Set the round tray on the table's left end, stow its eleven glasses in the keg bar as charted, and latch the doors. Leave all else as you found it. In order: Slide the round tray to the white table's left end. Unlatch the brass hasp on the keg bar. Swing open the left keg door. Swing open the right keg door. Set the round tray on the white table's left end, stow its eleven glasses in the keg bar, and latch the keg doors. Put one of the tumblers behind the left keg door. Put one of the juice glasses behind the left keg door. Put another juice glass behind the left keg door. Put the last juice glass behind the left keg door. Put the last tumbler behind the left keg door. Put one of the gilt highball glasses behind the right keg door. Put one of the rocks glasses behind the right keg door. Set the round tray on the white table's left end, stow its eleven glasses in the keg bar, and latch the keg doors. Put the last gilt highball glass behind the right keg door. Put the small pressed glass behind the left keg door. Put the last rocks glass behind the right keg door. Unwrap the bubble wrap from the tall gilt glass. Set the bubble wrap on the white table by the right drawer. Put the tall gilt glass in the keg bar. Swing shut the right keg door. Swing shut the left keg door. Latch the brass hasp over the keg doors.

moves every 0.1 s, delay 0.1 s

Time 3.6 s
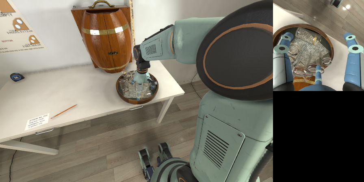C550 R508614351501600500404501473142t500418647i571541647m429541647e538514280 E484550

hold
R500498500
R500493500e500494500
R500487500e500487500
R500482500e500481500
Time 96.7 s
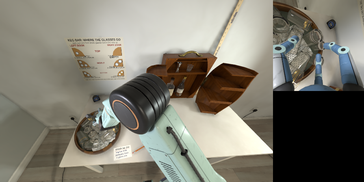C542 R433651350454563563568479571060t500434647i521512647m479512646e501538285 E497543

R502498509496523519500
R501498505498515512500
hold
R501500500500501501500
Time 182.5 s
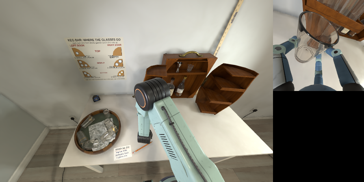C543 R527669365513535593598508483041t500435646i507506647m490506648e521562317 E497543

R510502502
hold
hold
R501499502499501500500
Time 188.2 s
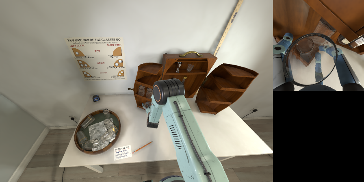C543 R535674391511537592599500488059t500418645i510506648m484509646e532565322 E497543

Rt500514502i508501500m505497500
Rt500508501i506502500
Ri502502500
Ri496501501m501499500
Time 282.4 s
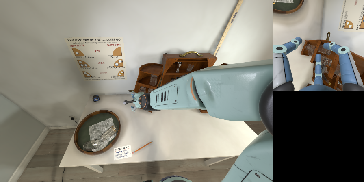C542 R495618355470571563526442578055t500442646i521512647m479512646e543511263 E497543

R468513484496472485500
R468513484496472486500
R467513484496471487500
R467513484496471488500
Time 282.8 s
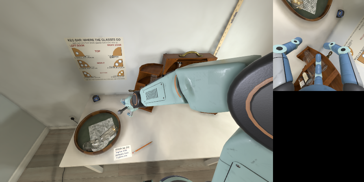C542 R482624348465582544479447582055t500442646i521512647m479512646e538513268 E497543

R467514483496470489500
R469514483497470490500
R470514483497470491500
R470515483497469492500
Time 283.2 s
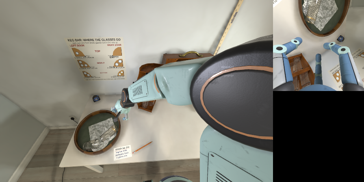C543 R469630340464590524437458565055t500442646i521512647m479512646e531517274 E497543

R470515483497469492500
R471515484497469493500
R472515483497469494500
R472515483497469494500
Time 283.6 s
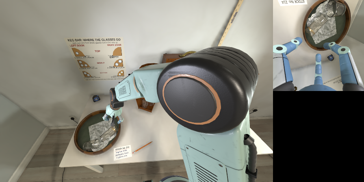C542 R456637332469595504410469530055t500442646i521512647m479512646e520524281 E497543

R472515483497469495500
R471515483497469495500
R472515484498469496500
R472515484498468497500
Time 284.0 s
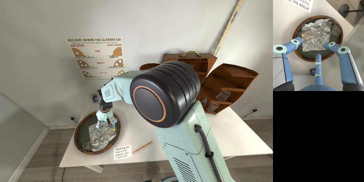C543 R444644324479597487403478486055t500442646i521512647m479512646e508534285 E497543

R472515483498468497500
R471515483499468497500
R472515483499469498500
R473515483499469498500
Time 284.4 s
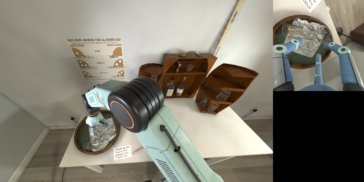C543 R432650317493597478420481443055t500442646i521512647m479512646e495545287 E497543

R472516483499469498500
R472516481499468498500
R473516480499468498500
R474516479499468498500
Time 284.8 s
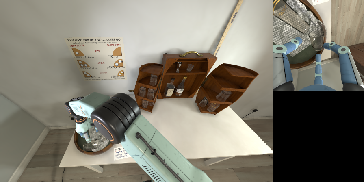C543 R421657309508597476455482413055t500442646i521512647m479512646e482560284 E497543

R475515478498469498500
R479514479498473499500
R489508488500485500500
hold
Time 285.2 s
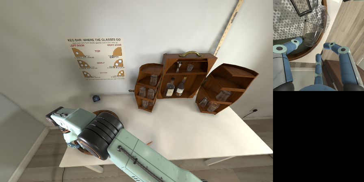C542 R412663300520596480494481402055t500442646i521512647m479512646e473572279 E497543

R501500500500500500500
R500500501
hold
R500500500
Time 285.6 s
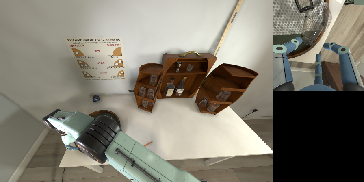C543 R411663300520596480495481402055t500442646i521512647m479512646e473573279 E497543

Rt500492500i494496499m506497500
Rt500498502
Rt500498502i495497500
Rt500498501
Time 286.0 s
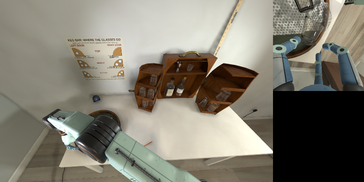C543 R411663300520596480495481402051t500438648i517509646m483510647e473573279 E497543

Rt500495500
Rt500494500i499500500
Rt500495500
Rt500495500
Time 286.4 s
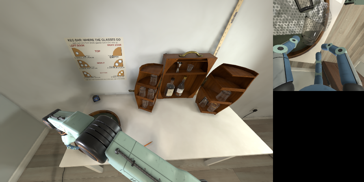C542 R411663300520596480495481402052t500433648i515509647m485509646e473573279 E497543

Rt500495500
Rt500495500
Rt500495500
Rt500495499
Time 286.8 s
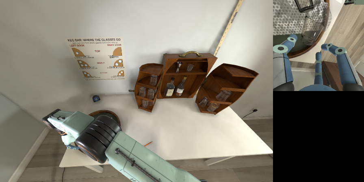C542 R411663300520596480495481402056t500426648i515509647m485509646e473573279 E497543

Rt500494499
R501504499t500494499
R504515497t500494499
R507526496500500501500t500495499
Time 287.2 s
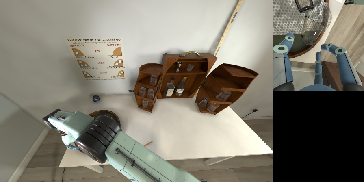C542 R412664300520596480495481402062t500419647i515509647m485509646e473573279 E497543

R506528496
R504524497t500499499
R503518500
R502513503
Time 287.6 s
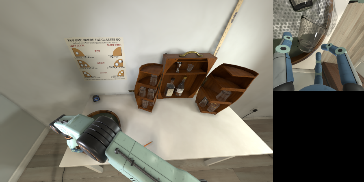C542 R414675298519596480495481402064t500415646i515509647m485509646e472576280 E497543

R501508506
R500505509
R499502510
R499501511
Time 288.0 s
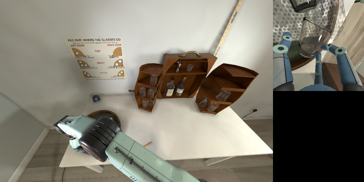C542 R414678301519596480495481402064t500415645i515510647m485509646e472579281 E497543

R500501511i500498499m501499500
R500502511i501496499m501498500
R499501511i501495499m501497501
R499501509i501494499
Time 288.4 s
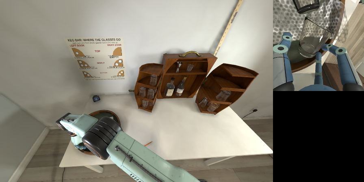C542 R414679306519596480495481402064t500415645i515509646m485509647e472582283 E497543

R500502505i500494500
R500501502i500496500m500500499
Ri499499501m500501499
Ri498502501m499502499
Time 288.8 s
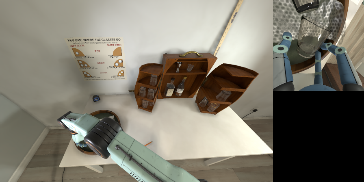C542 R414679308519596480495481402062t500415645i516506647m486507647e472584284 E497543

Ri497504500
Ri497505499
Ri500502499
Ri502499500
